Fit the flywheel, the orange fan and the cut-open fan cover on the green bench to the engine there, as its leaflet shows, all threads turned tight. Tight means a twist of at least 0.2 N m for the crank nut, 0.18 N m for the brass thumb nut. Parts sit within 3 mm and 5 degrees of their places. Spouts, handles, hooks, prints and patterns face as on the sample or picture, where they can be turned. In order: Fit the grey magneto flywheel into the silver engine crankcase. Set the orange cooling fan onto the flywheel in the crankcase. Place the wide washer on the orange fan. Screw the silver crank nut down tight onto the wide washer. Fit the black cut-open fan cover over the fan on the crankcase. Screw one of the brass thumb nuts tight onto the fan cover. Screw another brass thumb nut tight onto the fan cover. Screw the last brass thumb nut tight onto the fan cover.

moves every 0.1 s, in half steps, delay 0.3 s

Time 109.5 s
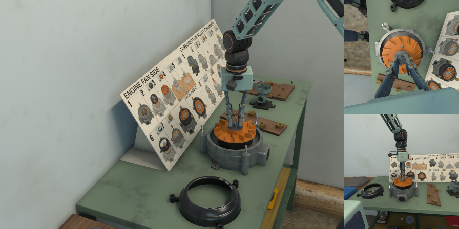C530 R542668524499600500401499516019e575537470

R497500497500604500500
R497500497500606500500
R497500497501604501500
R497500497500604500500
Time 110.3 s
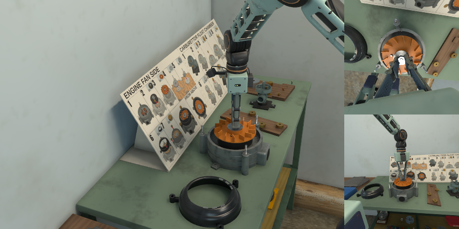C530 R543668524499600501515499599019e564543459

R497502500501606501500
R497500500501582501500e477526475
R497500500500538500500
hold
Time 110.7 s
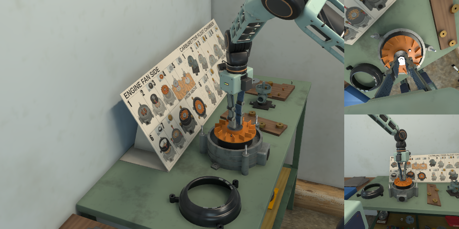C530 R542668524499600501586500550019e557550452

hold
R497500500500498500510
hold
hold
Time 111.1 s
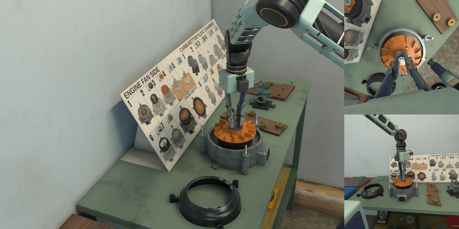C530 R542668524499600501594500535019e555552450

hold
R503502500500492500500
R503502500500454500500
R500500500500412500500
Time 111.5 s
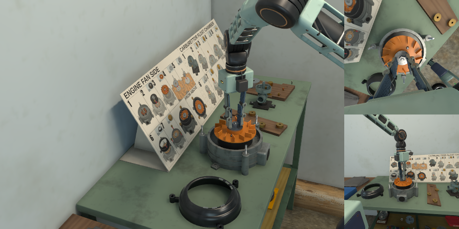C530 R542668524499600501594500535029e555552450

R500500500500392500500
R501500501501390499500
R501500499500388500500
R500498500500388500500
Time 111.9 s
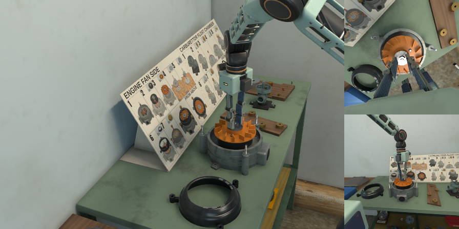C530 R542668524499600501570500572029e558549453

R500498500500388500500
R500500500500390500500
R500500500500390500500
R500500500500390500500
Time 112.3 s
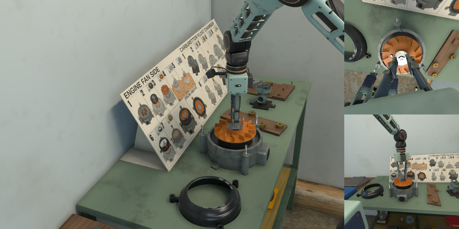C530 R542668524499600501493499600029e564543459

R500500500500390500500
R500500500500388497500
R500500500500388497500
R500498500500388500500
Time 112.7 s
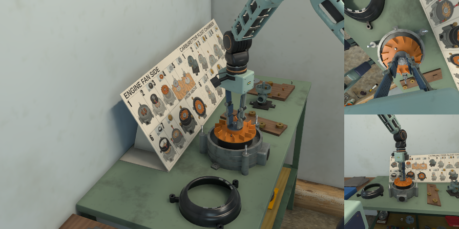C530 R542668524499600501416498554029e572538467

R500500500500390500500
R501500499500390500500e521494522
R501500499499390499500
R500500500499388499500
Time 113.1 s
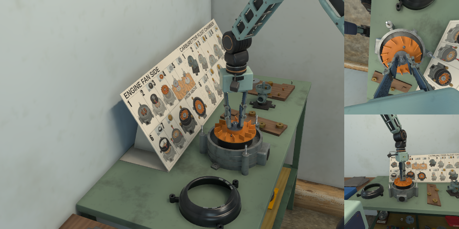C530 R542668524499600501401499483029e577537471

R499500501500388500500
R500500500500390500500
R500500500500390500500
R500500500500388500500
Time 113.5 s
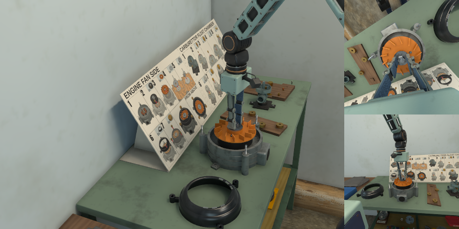C530 R542668524499600501456501410029e583535477

R500500500500390500500
R501500499500390497500
R500500500500388497500
R500500500500388500500
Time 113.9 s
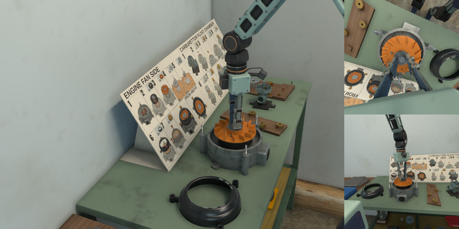C530 R542668524499600501527501404029e587535481

R501500501500390500500
R500500500500388500500
R500500500500388500500
R500500500499398499500
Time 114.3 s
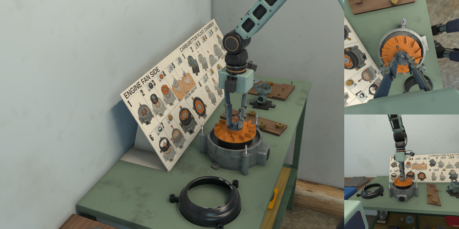C530 R543668524500600501594501465029e593535488

R500500500499434499500
hold
R500500500
hold
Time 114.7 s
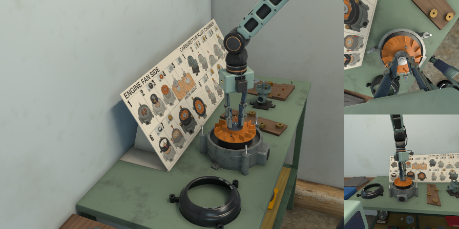C530 R542668524500600501594500533029e598537493

R500500500500500500471
hold
hold
hold
hold
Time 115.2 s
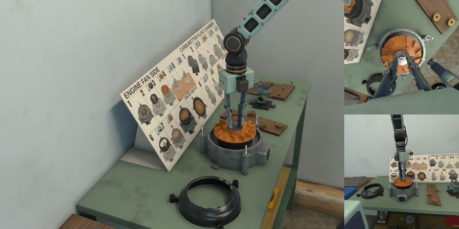C530 R543668524500600501594500534028e598537493

hold
R499500499501508501500
R499500499501546501500
R499500499500588500500
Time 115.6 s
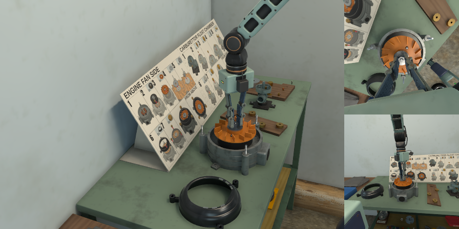C530 R543668524500600501594500534019e598537493

R499500499501608501500e472494468
R499500499501612501500
R499500499501612501500
R499500499501612501500
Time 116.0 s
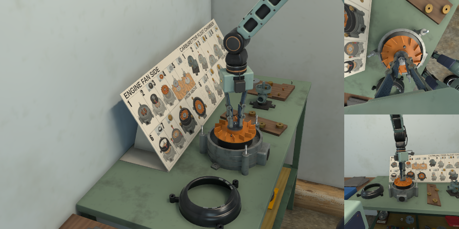C530 R543668524500600501600500491019e594536489

R499500499501612501500
R499500499501610501500
R499500499501610501500
R500500497501612501500
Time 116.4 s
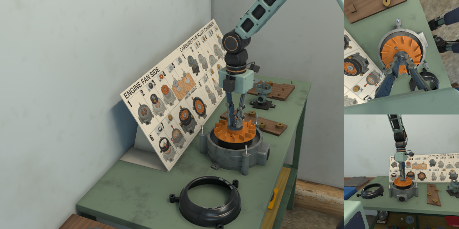C530 R542668524500600500568500426019e590535485

R500500497501612501500
R500500497501614501500
R500500497503612500500
R500500497503612500500
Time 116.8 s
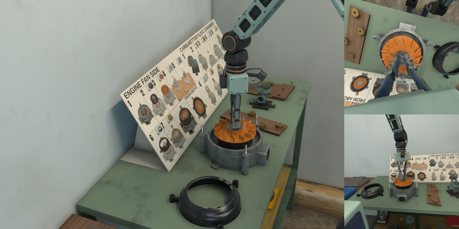C530 R542668524500600500492500400019e585535480

R500500497503610500500e471504467
R500500497503610500500
R500500497503612500500
R500500497503612500500
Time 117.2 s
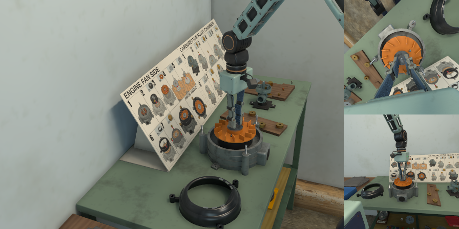C530 R542668524499600500414500449019e579536473

R500500497501610501500
R499500499500610500500
R499500499500612500500
R499500499500614500500
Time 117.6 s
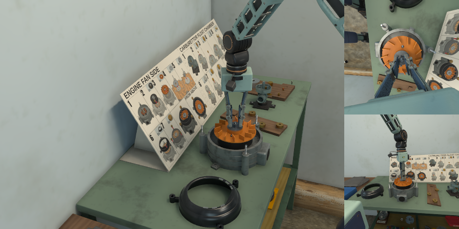C530 R542668524499600501404499529019e573538468

R500500500500486500500
hold
hold
hold
